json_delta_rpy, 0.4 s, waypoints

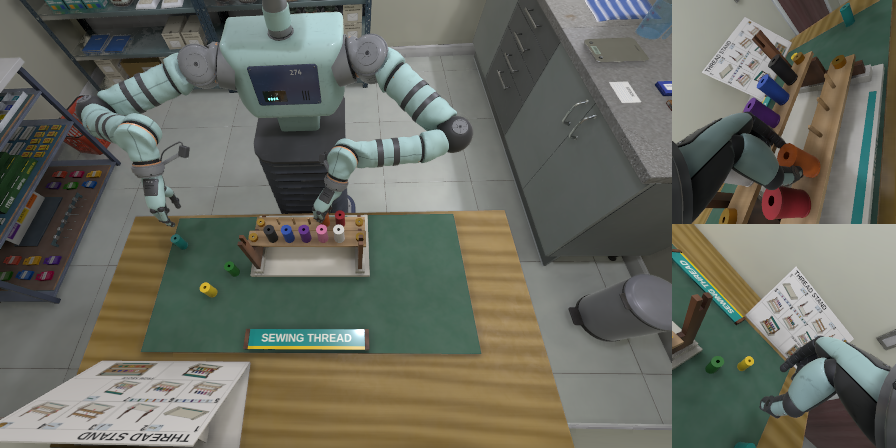R 445 -272 267, 0 0 -100, 100 0 0, 26, tips 13 13 105, 13 66 106, 5 37 62. L 376 97 129, 0 0 -100, -82 57 0, 13, tips 12 -22 104, 12 -57 105, 5 -38 52. Base. Camera 830 178 913, -48 -5 -88, -1 100 -5

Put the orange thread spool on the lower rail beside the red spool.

{"right": {"position": {"x": -0.2, "y": 0.0, "z": 0.5}, "grip": 0.33, "thumb": {"thumb_x": 0.1, "thumb_y": -0.7, "thumb_z": 0.0}, "index": {"index_x": 0.0, "index_y": -0.1, "index_z": 0.0}, "middle": {"middle_x": 0.0, "middle_y": 0.1, "middle_z": 0.2}}, "left": {"position": {"x": -0.2, "y": 0.4, "z": -2.6}, "grip": 0.00, "thumb": {"thumb_x": 1.0, "thumb_y": -14.9, "thumb_z": -4.5}, "index": {"index_x": 2.3, "index_y": 15.0, "index_z": -4.6}, "middle": {"middle_x": 0.0, "middle_y": 0.0, "middle_z": -0.1}}, "base": {"forward": 0.2, "left": -0.7, "turn_left": 0.0}}
